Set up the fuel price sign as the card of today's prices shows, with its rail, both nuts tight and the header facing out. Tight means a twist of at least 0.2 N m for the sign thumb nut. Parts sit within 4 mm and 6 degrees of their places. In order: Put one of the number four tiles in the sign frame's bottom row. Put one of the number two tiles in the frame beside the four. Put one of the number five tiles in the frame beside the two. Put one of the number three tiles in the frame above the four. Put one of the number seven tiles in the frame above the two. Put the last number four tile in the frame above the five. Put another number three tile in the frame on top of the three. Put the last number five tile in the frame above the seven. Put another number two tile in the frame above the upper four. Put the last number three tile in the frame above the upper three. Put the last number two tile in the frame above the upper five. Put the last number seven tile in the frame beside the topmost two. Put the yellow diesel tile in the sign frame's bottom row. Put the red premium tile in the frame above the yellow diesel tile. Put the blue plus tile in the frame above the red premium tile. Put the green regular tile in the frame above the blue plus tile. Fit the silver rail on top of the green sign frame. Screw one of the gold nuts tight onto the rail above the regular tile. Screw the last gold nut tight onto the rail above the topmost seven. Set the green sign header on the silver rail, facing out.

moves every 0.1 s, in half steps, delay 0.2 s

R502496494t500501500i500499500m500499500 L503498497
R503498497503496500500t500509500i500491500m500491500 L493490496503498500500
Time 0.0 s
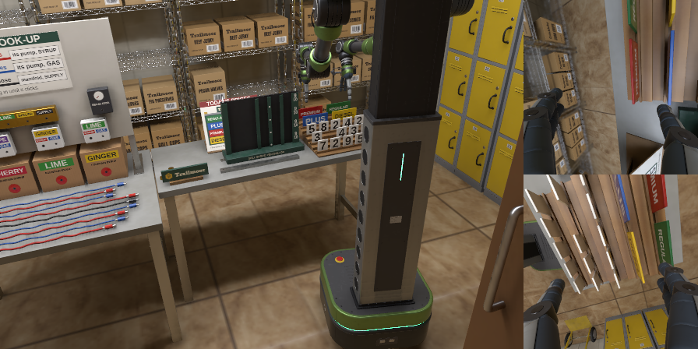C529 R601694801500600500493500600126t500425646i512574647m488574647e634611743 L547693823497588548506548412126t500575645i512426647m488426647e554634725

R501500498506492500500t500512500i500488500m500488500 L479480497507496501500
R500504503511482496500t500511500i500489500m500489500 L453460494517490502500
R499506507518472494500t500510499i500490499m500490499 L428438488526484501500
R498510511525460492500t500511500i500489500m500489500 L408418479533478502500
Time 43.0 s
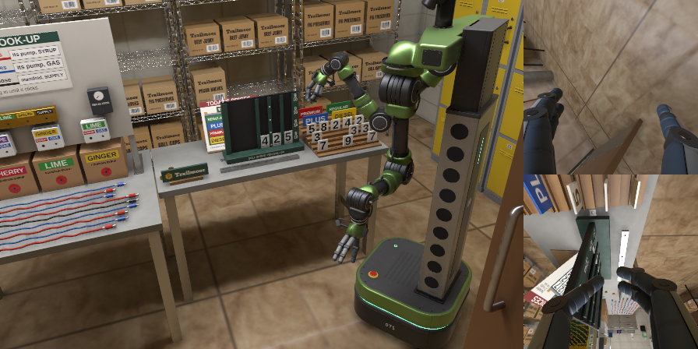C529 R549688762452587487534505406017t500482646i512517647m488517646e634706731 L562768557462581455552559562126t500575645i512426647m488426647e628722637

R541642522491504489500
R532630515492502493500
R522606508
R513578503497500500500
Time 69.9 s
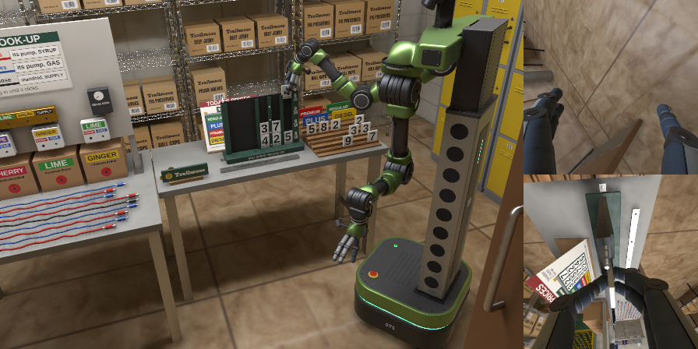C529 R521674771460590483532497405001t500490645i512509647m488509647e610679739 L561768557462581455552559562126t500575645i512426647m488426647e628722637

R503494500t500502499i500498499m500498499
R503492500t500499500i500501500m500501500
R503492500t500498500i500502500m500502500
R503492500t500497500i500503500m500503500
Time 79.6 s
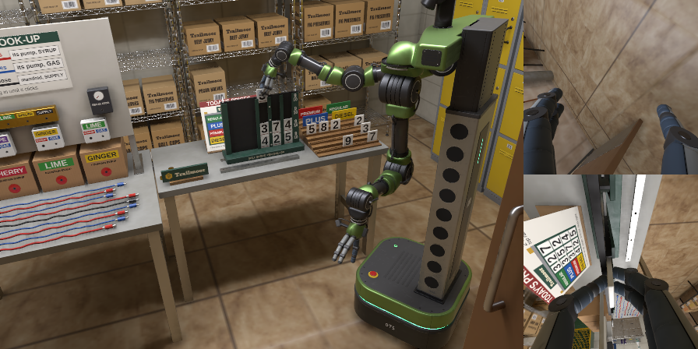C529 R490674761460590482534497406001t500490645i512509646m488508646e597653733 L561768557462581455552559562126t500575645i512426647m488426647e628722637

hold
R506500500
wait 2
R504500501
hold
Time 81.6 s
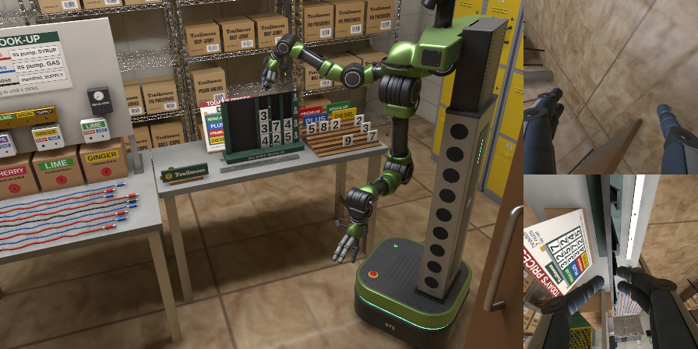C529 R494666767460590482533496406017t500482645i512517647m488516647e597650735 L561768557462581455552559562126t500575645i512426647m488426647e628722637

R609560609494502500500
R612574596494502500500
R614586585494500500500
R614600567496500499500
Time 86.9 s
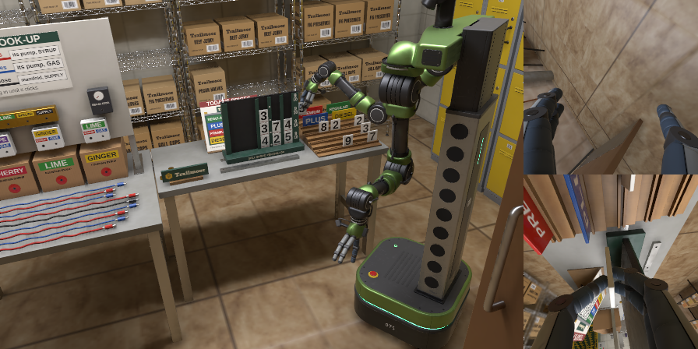C529 R540703794453586479531494405001t500490645i512508647m488508646e632698746 L561767557462581455552559562126t500575645i512426647m488426647e628722637

R430346471511502499500
R436352445511502496500
R440364422512502495500
R445390392509502492500
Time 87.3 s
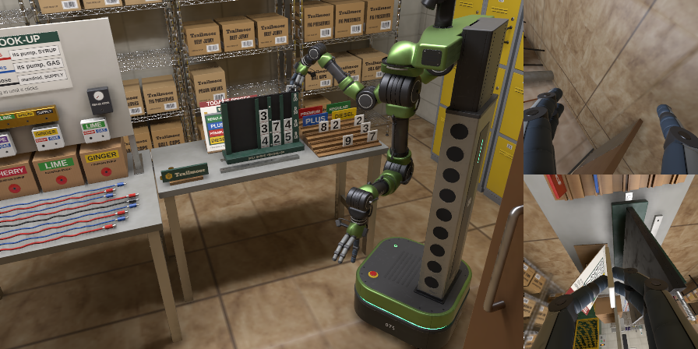C529 R527679795452586482530497405001t500490645i512508647m488508646e618682751 L562767557462581455552559562126t500575645i512426647m488426647e628722637

R446424369505500491500
R447468362501500490500
R448506373497498492500
R451526410495498493500
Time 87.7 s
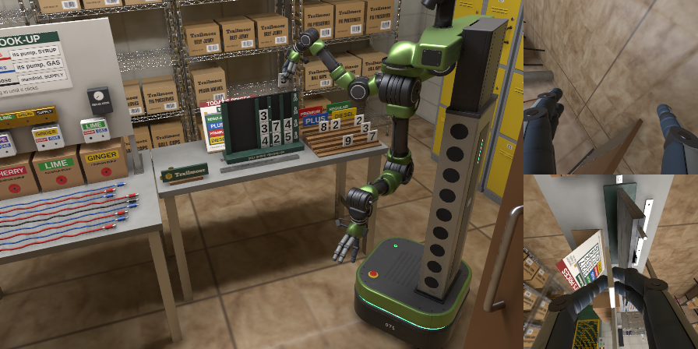C529 R518660780455588487529501404001t500490645i512508647m488508646e607669744 L562768557462581455552559562126t500575645i512426647m488426647e628722637

R457532452495498496500
R472522484
hold
hold
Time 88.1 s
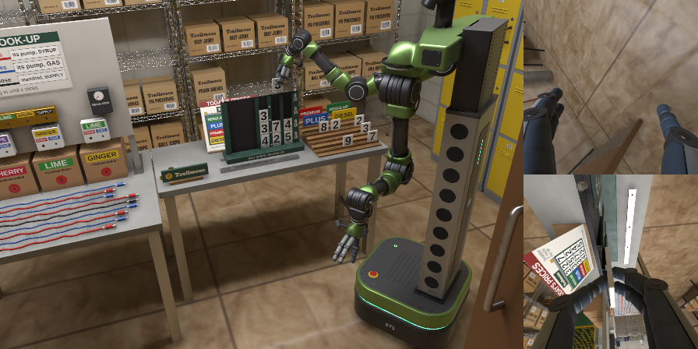C529 R509662763459590485530498405001t500490645i512508647m488508646e602666734 L561768557462581455552559562126t500575645i512426647m488426647e628722637

hold
hold
R500502506500498500500
R497508513500496497500
R496512520
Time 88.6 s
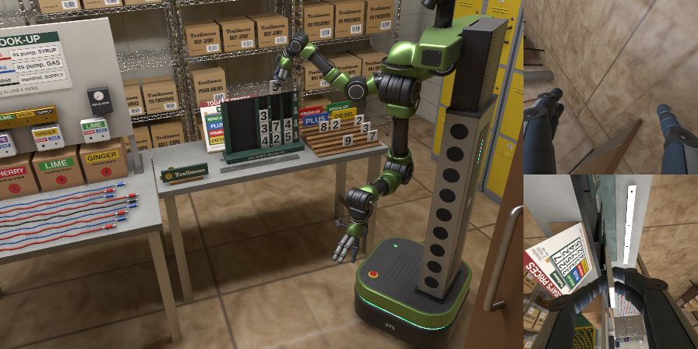C529 R507664762459590485530497405001t500490645i512508647m488508646e601665734 L562768557462581455552559562126t500575645i512426647m488426647e628722637

R496514523501496498500
R499514520
R501514511
R503520505
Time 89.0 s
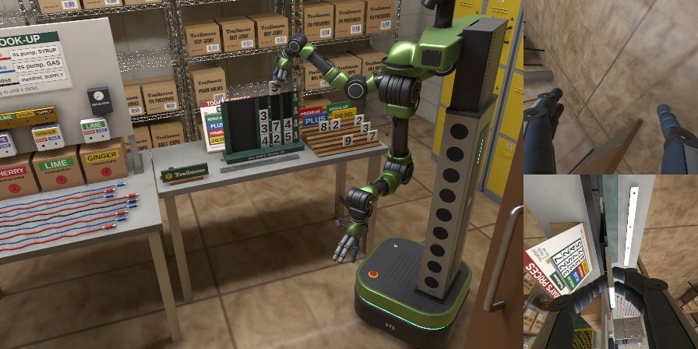C529 R506666765461591484532497405001t500490645i512508647m488508646e601664735 L561768557462581455552559562126t500575645i512426647m488426647e628722637

R503526500
R504532498
R504532498
R504524498
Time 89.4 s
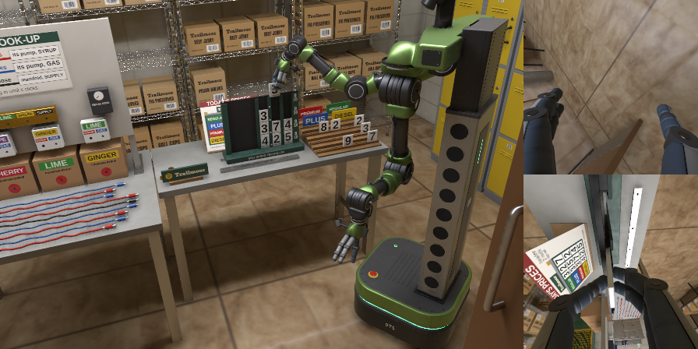C529 R506670766461591484533498406001t500490645i512509647m488508646e603667736 L561768557462581455552559562126t500575645i512426647m488426647e628722637

hold
hold
hold
R503494500t500505498i500494498m500495498
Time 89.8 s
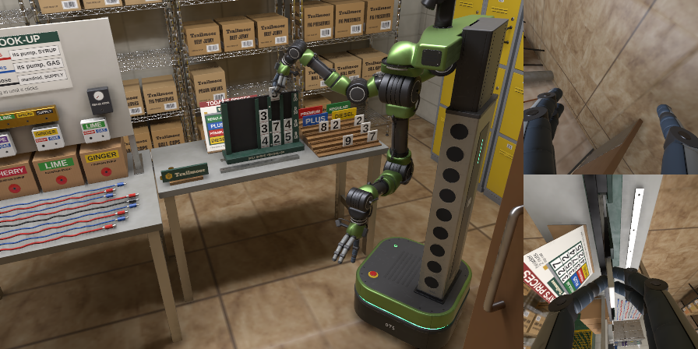C529 R506674766461591484533498406001t500490645i512508647m488508646e603669735 L561768557462581455552559562126t500575645i512426647m488426647e628722637

R503492500t500502499i500498499m500498499
Rt500499500i500501500m500501500
R503492500t500498500i500502500m500502500
Rt500497500i500504500m500503500
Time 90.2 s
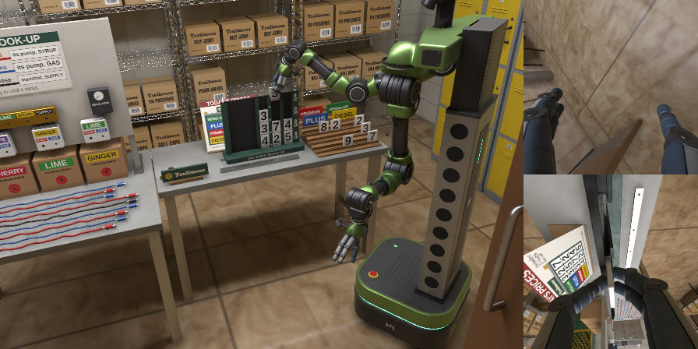C529 R506673766461591484533498406002t500489645i512509647m488509647e603669735 L561768557462581455552559562126t500575645i512426647m488426647e628722637

R504490501t500496500i500504500m500504500
R504476501t500495500i500507500m500507500
R506458505i500505500
R523442528500502503500
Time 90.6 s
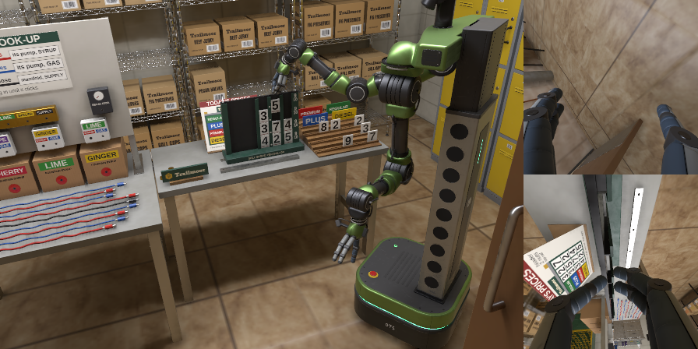C529 R506672766461591484533498406010t500485645i512513647m488512647e603668735 L561768557462581455552559562126t500575645i512426647m488426647e628722637

R545440555
R576454586502502504500
R599478603503502505500
R617508606503502505500
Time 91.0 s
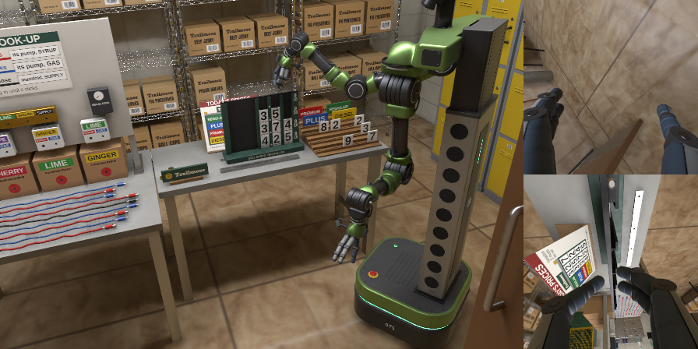C529 R509664771460590485532498405017t500482645i512517647m488517647e603665738 L561768557462581455552559562126t500575645i512426647m488426647e628722637

R626532595
R631558575
R632578555498498499500
R629594537497496497500
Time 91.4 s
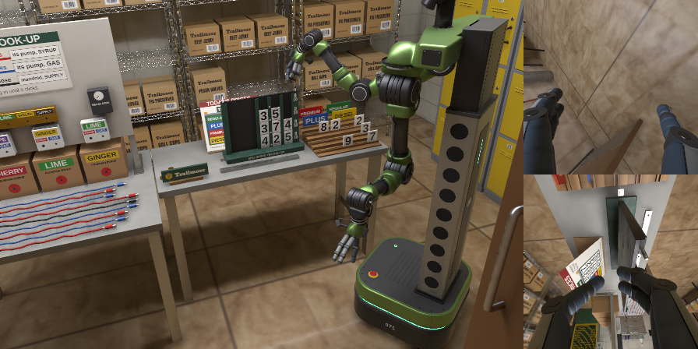C529 R527665787457589486531501405017t500482645i512517647m488517647e611673747 L562767557462581455552559562126t500575645i512426647m488426647e628722637

R626604522495496496500
R624608512495496496500
R624610506495498496500
R625608505495498496500
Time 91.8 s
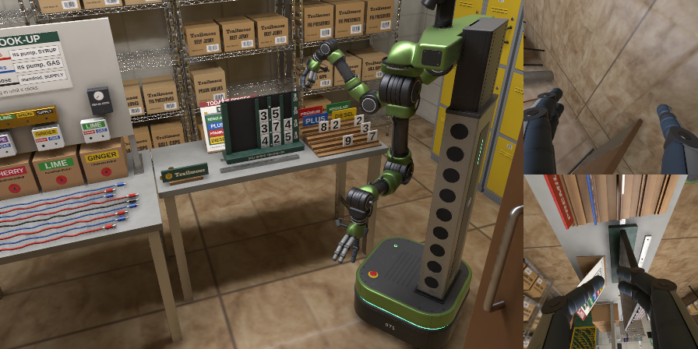C529 R547680794458589485533499405017t500482645i512517647m488517647e625689751 L562767557462581455552559562126t500575645i512426647m488426647e628722637

R626608503495500496500
R626608503
R625608502497504497500
R611608500
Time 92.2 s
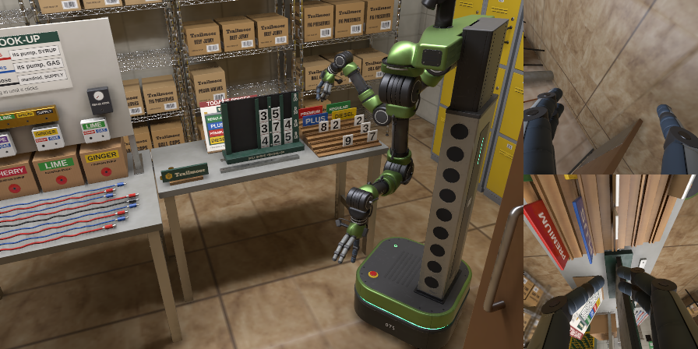C529 R568698795459590482533497406017t500482645i512517647m488517647e641704747 L562767557462581455552559562126t500575645i512426647m488426647e628722637

R593606499498504499500
R564592497
R539574497
R518544497
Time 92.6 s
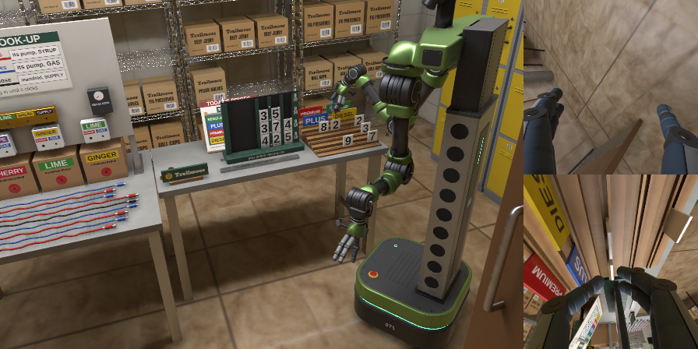C529 R585716796460590482531495405017t500482645i512517647m488517647e658715739 L562767557462581455552559562126t500575645i512426647m488426647e628722637

R508522499
R503506500
hold
hold
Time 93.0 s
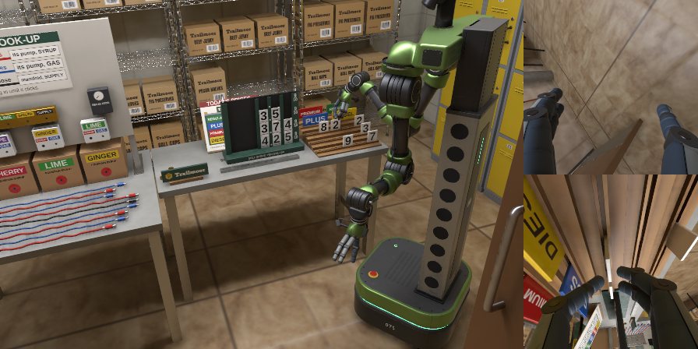C529 R588723796460590482531495405017t500482645i512517647m488517647e664718734 L562767557462581455552559562126t500575645i512426647m488426647e628722637

hold
hold
hold
R498498499
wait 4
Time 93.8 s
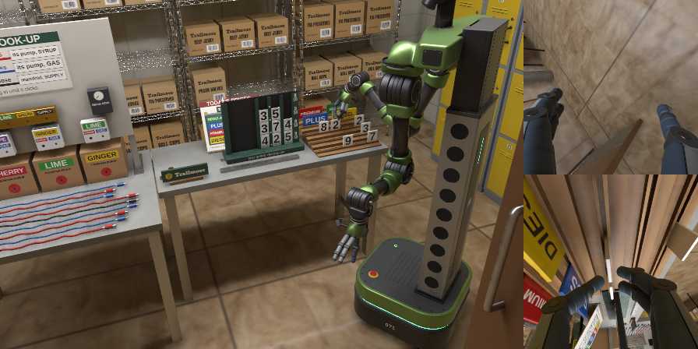C529 R588723796460590482531495405017t500482645i512517647m488517647e664718734 L562767557462581455552559562126t500575645i512426647m488426647e628722637

R503514500
R503532500
R503548500
R503552500t500503501i500495500m500496500
R503542500t500504501i500494500m500495500
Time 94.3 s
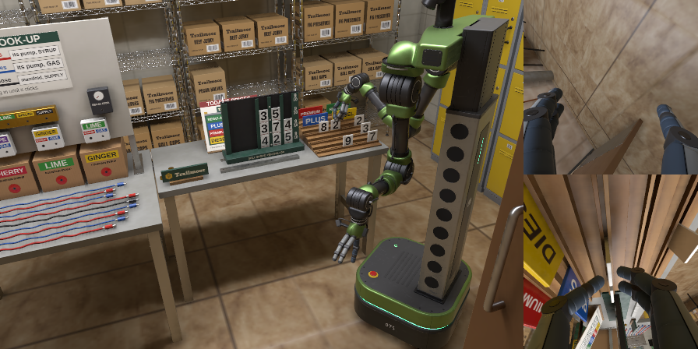C529 R588727796460590482531495405017t500482645i512517647m488517647e665719732 L562767557462581455552559562126t500575645i512426647m488426647e628722637

R501530498t500504500m500495500
Rt500506500i500494500m500495500
Rt500506500i500494500m500495500
Rt500505500i500494500m500495500
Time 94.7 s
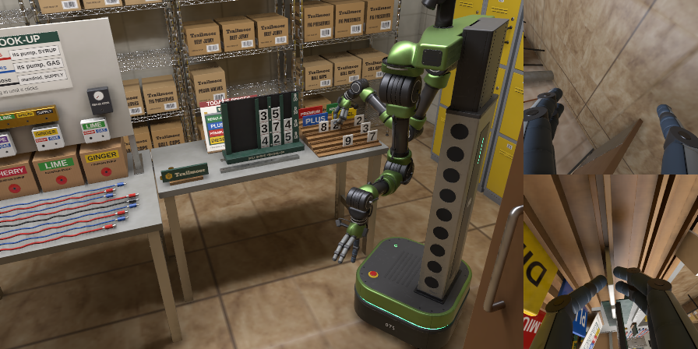C529 R588733796460590482531495405009t500486646i512512647m488513647e667720730 L562767557462581455552559562126t500575645i512426647m488426647e628722637

Rt500501500i500499500m500494500
Rt500504498i500496498m500498499
Rt500507497i500494497m500496498
R503490500t500511495i500492496m500495497
